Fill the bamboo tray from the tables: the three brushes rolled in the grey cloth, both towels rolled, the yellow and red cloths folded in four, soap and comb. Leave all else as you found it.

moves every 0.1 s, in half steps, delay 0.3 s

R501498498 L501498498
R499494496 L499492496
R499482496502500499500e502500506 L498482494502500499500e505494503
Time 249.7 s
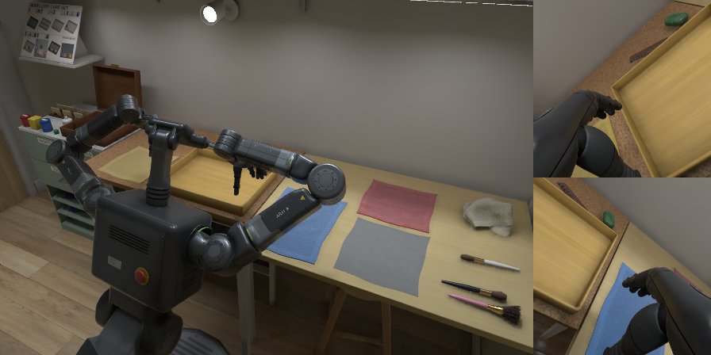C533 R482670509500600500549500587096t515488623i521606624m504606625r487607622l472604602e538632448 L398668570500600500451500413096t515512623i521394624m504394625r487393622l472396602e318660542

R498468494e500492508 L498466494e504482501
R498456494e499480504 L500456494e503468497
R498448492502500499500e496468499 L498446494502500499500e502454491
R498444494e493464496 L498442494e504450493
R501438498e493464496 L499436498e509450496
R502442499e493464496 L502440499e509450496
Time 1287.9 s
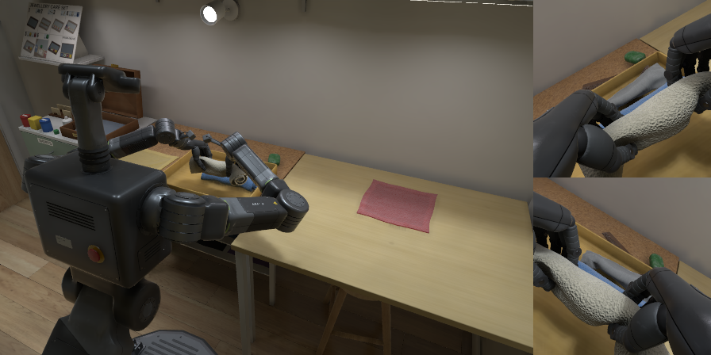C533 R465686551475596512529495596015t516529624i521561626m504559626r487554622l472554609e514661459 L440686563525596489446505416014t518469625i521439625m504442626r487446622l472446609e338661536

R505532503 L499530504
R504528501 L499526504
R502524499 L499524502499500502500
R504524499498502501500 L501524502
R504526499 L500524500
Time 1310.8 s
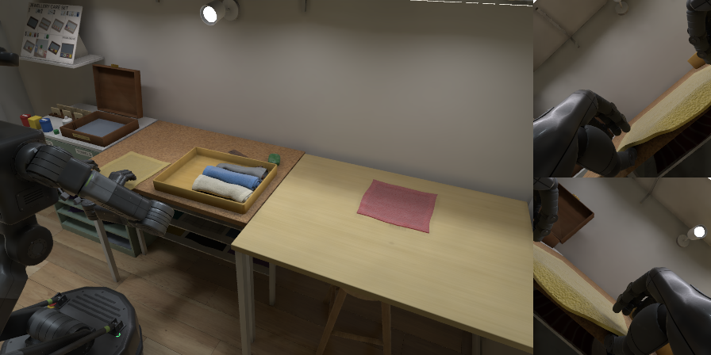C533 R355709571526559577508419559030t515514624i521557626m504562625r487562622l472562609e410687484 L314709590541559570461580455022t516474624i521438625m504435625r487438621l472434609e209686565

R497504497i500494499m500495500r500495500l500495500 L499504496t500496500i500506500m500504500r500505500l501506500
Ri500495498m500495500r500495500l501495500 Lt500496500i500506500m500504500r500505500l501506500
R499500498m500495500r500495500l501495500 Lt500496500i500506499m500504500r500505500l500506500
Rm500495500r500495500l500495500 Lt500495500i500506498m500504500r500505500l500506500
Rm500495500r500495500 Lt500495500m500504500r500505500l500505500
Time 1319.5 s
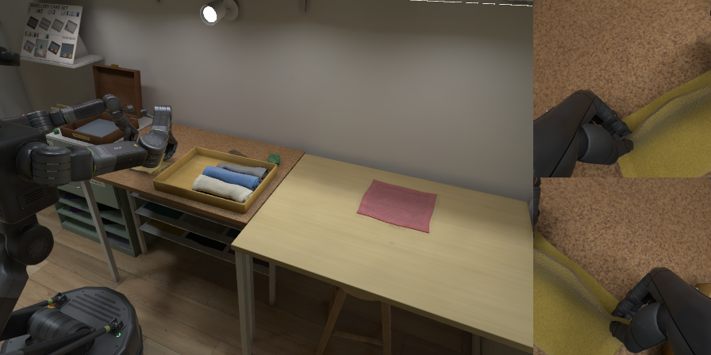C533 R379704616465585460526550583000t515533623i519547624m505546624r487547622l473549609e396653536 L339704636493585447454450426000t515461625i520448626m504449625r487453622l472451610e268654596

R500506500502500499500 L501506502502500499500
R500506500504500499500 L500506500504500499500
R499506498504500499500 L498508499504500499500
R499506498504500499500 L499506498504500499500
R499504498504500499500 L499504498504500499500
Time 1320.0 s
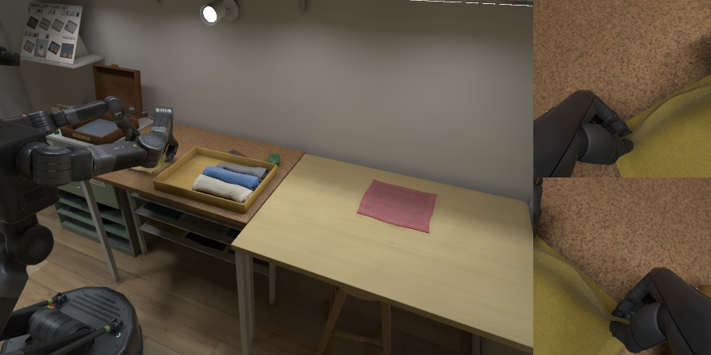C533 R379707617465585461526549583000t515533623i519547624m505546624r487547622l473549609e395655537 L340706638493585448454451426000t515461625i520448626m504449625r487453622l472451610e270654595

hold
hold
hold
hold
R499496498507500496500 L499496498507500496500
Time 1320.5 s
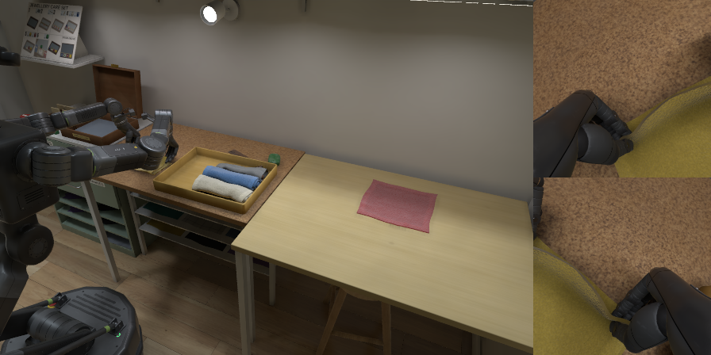C533 R379708618466586463527547584000t515533623i519547624m505546624r487547622l473549609e396656536 L340708638494586450454453425000t515461625i520448626m504449625r487453622l472451610e269655595

R499496496515500494500t501506498i501501500m499505501r499508501l498507501e526504481 L499496498513500493500t501490496i501503499m500497500r499492501l498493501
R498496494519500493500t500492501i502519503m499520502r498522502l497518502 L498496499518498491500t501509499i502486501m500483501r498478502l497478502
R498496492519502493500t500483501i502528502m499533503r499529501l500530500 L499496498518498491500t500523500i501474500m500477501r500471501l500471500
R498496494519502493500t500480501i501528501m500525500r501521500 L498496499518500491500t500526500i500475499m500475500r500479500
R499498496519500493500t500487501i500518499m501516499r502514498 L498498499518500489500t500519500i500482498m500482499r502487498e465508501
R499502498519500493500m500514499r502515498l501507499 L500500500518500489500t500507499i500493499m500486499r502485498l501493499
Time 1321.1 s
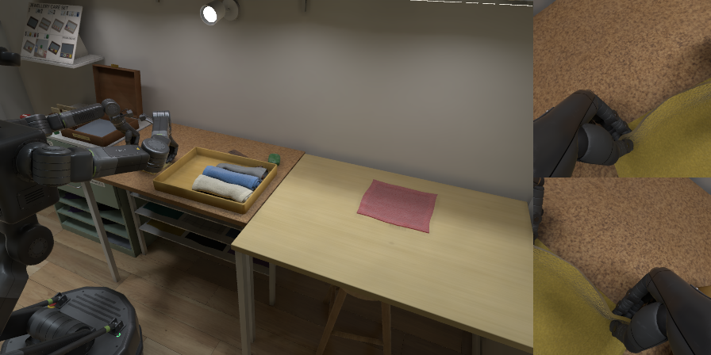C533 R379708618469590470528539588003t515533623i520550625m504551625r486555623l471555610e401657532 L340708638498590456453461421001t515461624i521446627m504445625r486445623l470444611e264658596

R498500499519500493500t500499500i500503499m500512499r502514498 L500500500518500489500m500489500r502486498
R498498499521500493500m500511500r501512499 L499500498518500491500r501488499
R499496498523500492500 L500496500522500490500
R500496500523500492500r500503500 L500496500522500490500r499500501
R500494500524500490500m500501501r499496501 L502496499522500490500m500500501r499505501
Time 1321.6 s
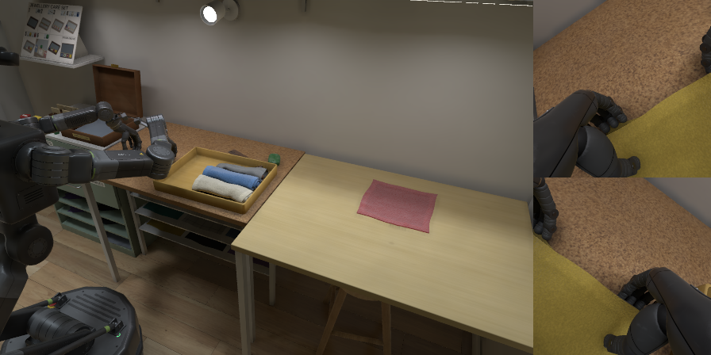C533 R379708617476596487531521593050t515514625i521579625m504581624r489583620l472582609e407660524 L340708639507596472450479416051t515485624i521420625m504418624r489417620l472418610e253661595

R498496501524500490500m500496501r499494502 L500494500524500490500m500505500r499507501
R498496501524500490500m500494501r499494501 L499494498524500490500m500506500
R500498500522500490500r499496501 L499496498524500490500
R500496500522500490500 L502496499522500490500
R500494500520500491500r500499500 L501496502520500491500
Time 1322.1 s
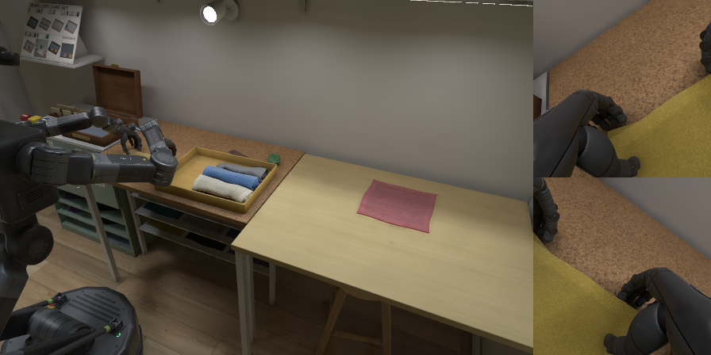C533 R379707619483598504532501595052t515514624i521579625m504585625r488584621l472582609e410663519 L341707640514598489449498414053t515486624i521420625m504416625r488417621l472418609e248664594

R500492500520500491500 L501492502518500491500
R501492502519500493500 L502492499518500491500
R498492501519500493500 L502492499518500491500
R499492502519500493500 L500492500518500491500
R500492500518500491500e503510489 L501490502518500491500e488510495
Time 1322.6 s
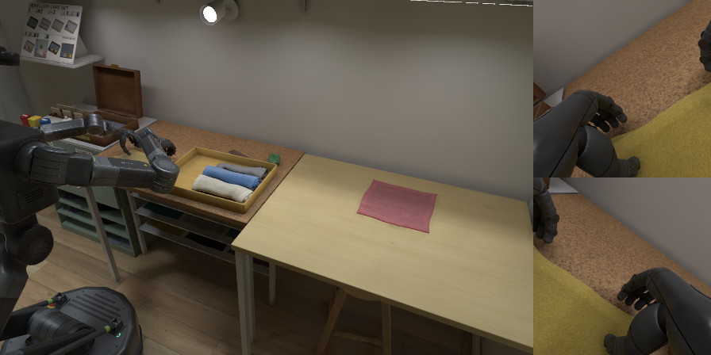C533 R380706620492597524531480593050t515514624i521579625m504580626r488580622l472582609e411668513 L342706641523597509450520416051t515486624i521420625m504420625r488420621l472418609e242669592

Re502504493
L501496498506500498500
L499496498
hold
hold
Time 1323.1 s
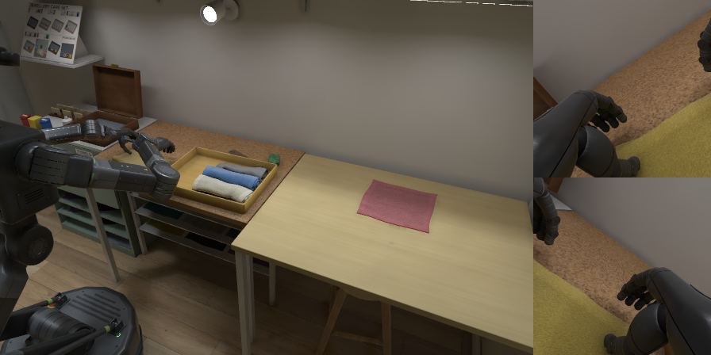C533 R380705621498593536529466589050t515514624i521579625m504580626r488580622l472582609e412670511 L342705642529593521452533419051t515486624i521420625m504420625r488420621l472418609e239671590

R497490495495500503500 L497490495492500502500
R493482489487500505500 L495482489487500505500
R493474487483500506500 L493474487483500506500
R492474486483500506500 L492476486482500509500
R492476486484500508500 L491476488482500509500
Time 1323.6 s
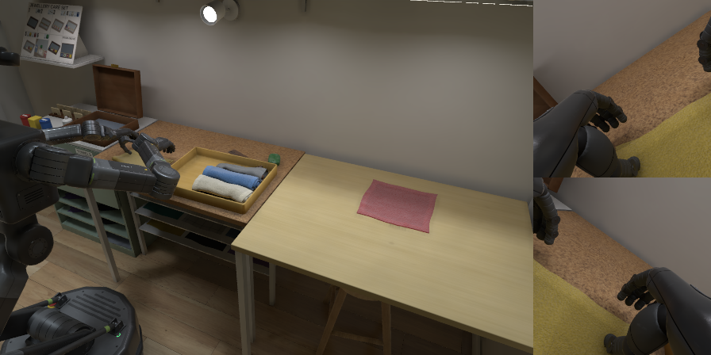C533 R380704620496594534530469590050t515514624i521579625m504580626r488580622l472582609e412668512 L342704641528594519451531418051t515486624i521420625m504420625r488420621l472418609e240669591

R492476486484500508500 L492476486484500508500
R494476485481500507500 L492476486483500506500
R493476487483500506500 L494478485483500506500
R496484491489500505500 L496484491489500505500
hold
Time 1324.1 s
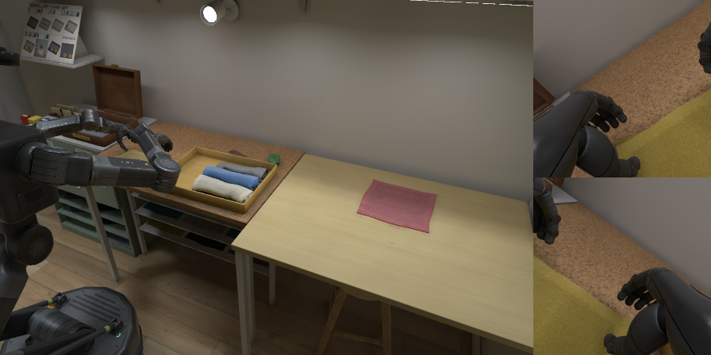C533 R378700617491597521531483593050t515514624i521579625m504580626r488580622l472582609e413664514 L340699638522597506450517415051t515486624i521420625m504420625r488420621l472418609e240665594

hold
hold
hold
R492498500499486498500t500497500i500503500m500502500r500503500l500503500 L482492494498502501500
R484498502499474496500t500491500i500509500m500508500r500509500l500508499 L464486489499502502500
R480498501497466495500t500486500i500514500m500513500r500514500l501510499e503484510 L451482486497502503500
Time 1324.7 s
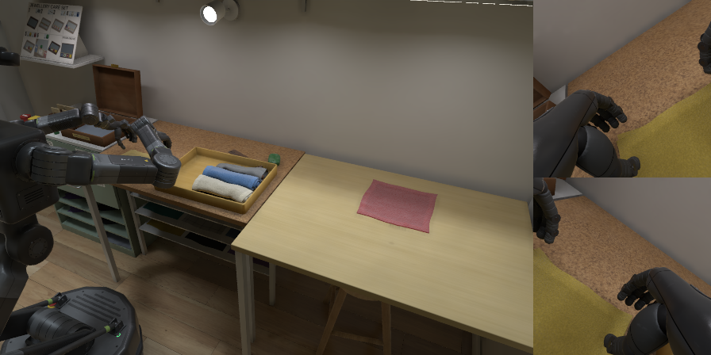C533 R377697615487598513532492594050t515514624i521579625m504580626r488580622l472582609e413661516 L339697636519598499449508414051t515486624i521420625m504420625r488420621l472418609e241662595

R480498501496466493500t500484500i500516500m500516500r500515500l500511497e503482510 L453482485497502503500
R482498501497466495500r500511500 L455480487497502503500
R482498503498466494500l500506498 L455480487497504503500
R482498501498466494500t500498500 L455482485
R480498501497466495500l500502499 L453482487497502503500e457482495
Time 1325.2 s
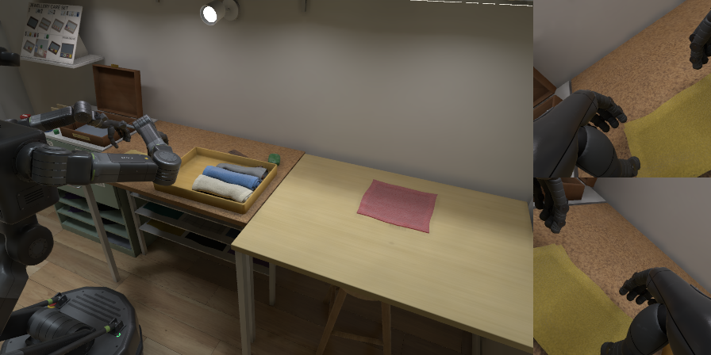C533 R374697615488599508512493599075t515502624i521593625m504592626r488593622l473593608e413659517 L331694634517598497448506415051t515486624i521420625m504420625r488420621l472418609e234661594

R480498501497466495500 L453482487497502503500e459480494
R480498503497466495500 L455482487495502503500
R482500501497466495500 L455484485495504503500
R482500501497466495500 L455482485
R485502500499470496500 L457486484498504501500
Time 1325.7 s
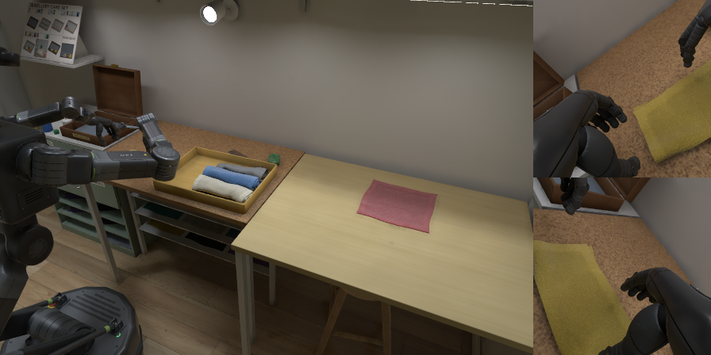C533 R369697616491600503483496598087t515495624i521598625m504598626r488599622l473597606e412657520 L320690631515599494446503416051t515486624i521420625m504420625r488420621l472418609e224657593

R490504501499472498500 L458488482498504501500
R493508498500474500500 L458490482500506500500
R494510500501476502500 L458488482
R493510498501476502500 L460490481500506500500
R494508500500474500500 L460488481
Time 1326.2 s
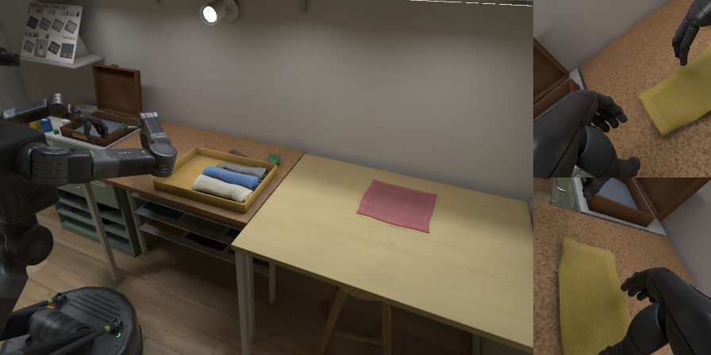C533 R365698617495600499454499589087t515495624i521598625m504598626r488599622l473597606e409656525 L308687627513599491443500418051t515486624i521420625m504420625r488420621l472418609e211653589

R494508500500474500500 L460488481500506500500
R494508500500476500500 L460488481500506500500
R493508498500476500500 L460490481
R493508498502474499500 L460490481498504501500
R493508498500474500500 L460490481500506500500
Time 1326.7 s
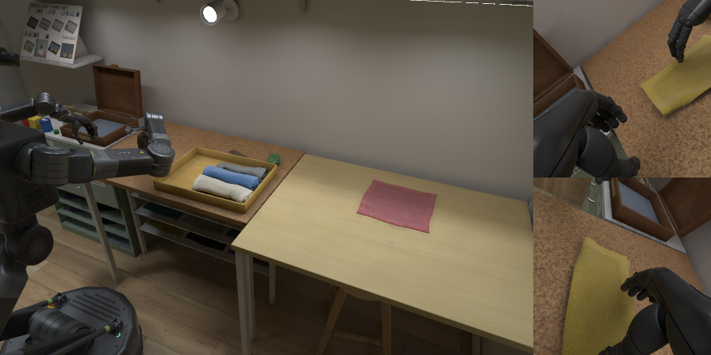C533 R364701617495600498438499578087t515495624i521598625m504598626r488599622l473597606e406657527 L298685624513599491440500420051t515486624i521420625m504420625r488420621l472418609e203651584

R494508500500476500500 L463490483500506500500
R498510499500486500500 L474492486
R499512498 L485496489
R503514497 L494498493
R501512498e498500501 L497498495
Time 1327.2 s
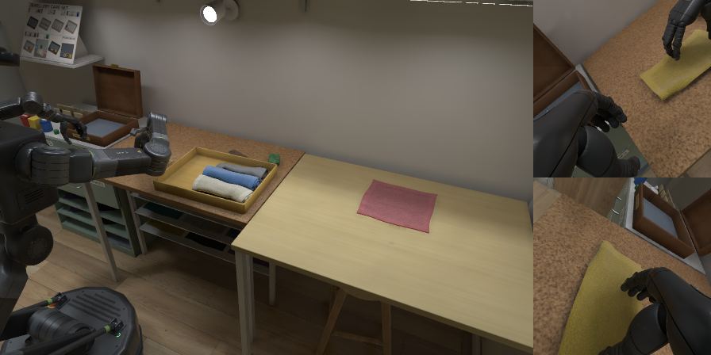C533 R362703617496600497423499563087t515495624i521598625m504598626r488599622l473597606e402658530 L288683620513599490437500423051t515486624i521420625m504420625r488420621l472418609e193646578

R501512498e498500501 L497496495
R501512498e498502501 L494496493
R501514498 L494498493
R499512498 L496498493
R499506498
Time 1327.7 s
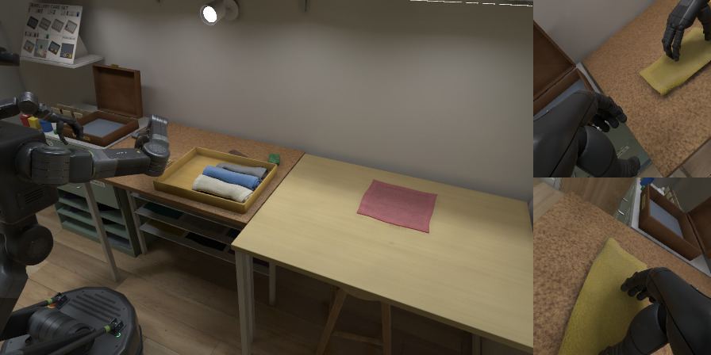C533 R362707617496600497421499562087t515495624i521598625m504598626r488599622l473597606e401659531 L286682619513599490436500423051t515486624i521420625m504420625r488420621l472418609e191645576

hold
hold
Rm500501499
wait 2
Rm499501500
hold
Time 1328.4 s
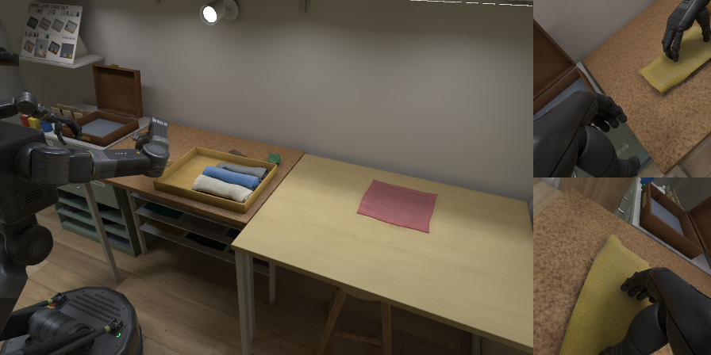C533 R362709617496600497421498562088t515495624i521598625m504598625r488599622l473597606e401660531 L284682618513599490436500423051t515486624i521420625m504420625r488420621l472418609e190644575

Ri500501500m499502501
L502498499
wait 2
R498502492500510500500t501501500
R495502489500518500500
R494502485500524500500
R494502485500526500500m500501500
R496502485500528500500
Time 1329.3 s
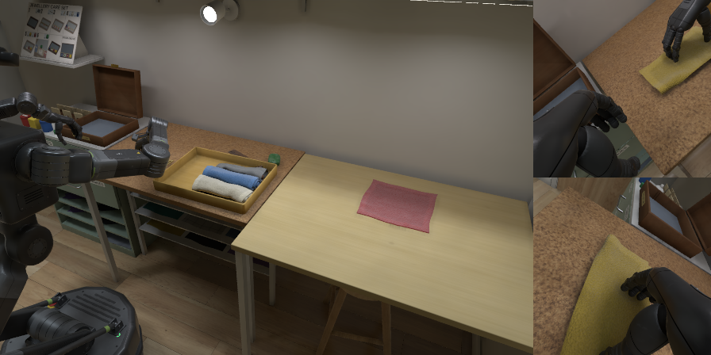C533 R361709617495600497424498564088t514495624i521599625m504598625r488599622l473597606e401660530 L285683618513599490436500423051t515486624i521420625m504420625r488420621l472418609e190644575

R496502485500526500500
R496502485498526501500i500499500m500498501
R496502485498526501500t503500501m500497501
R496502485500528500500t504500501m500496500
R495502483500528500500m500495500
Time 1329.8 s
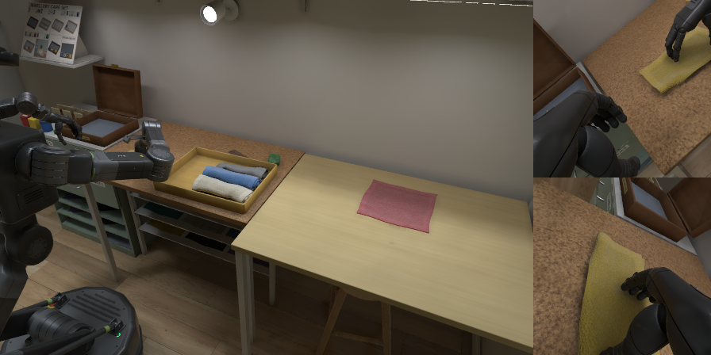C533 R360709614495600499439498579089t513496624i521599625m504601625r488599622l473597606e406661525 L285683618513599490436500423051t515486624i521420625m504420625r488420621l472418609e190644575

R494504483500526500500t503500500i500499500m500499500r500498500l499500500
R496504485499524502500t501505501i500496501r500496500l500498501e508500490
R497504488499516502500t501510501i500494501m500499500
R498502492500508500500t501511501i500494501
Ri500495501 L501498498
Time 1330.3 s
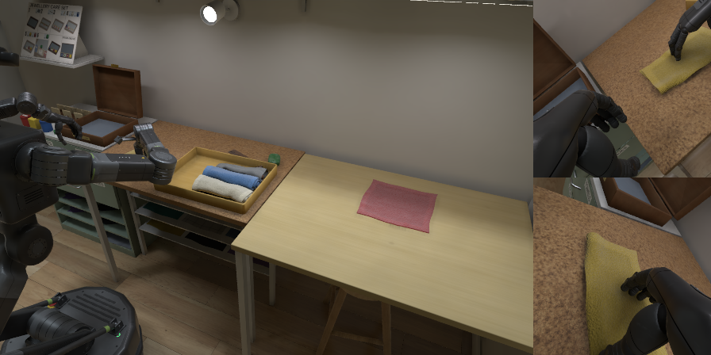C533 R359709612495600500457498590088t514496625i521598625m504601625r488598622l472597606e409662521 L285682618513599490436500423051t515486624i521420625m504420625r488420621l472418609e190644575

Ri500497500m500497500r500499500
Rt502503500i500498500r500498500l500499500
Rt502501500i500500499
Rt502500500r500498500l500499501
Rr500498500
Rt501500500r500498500l500498501
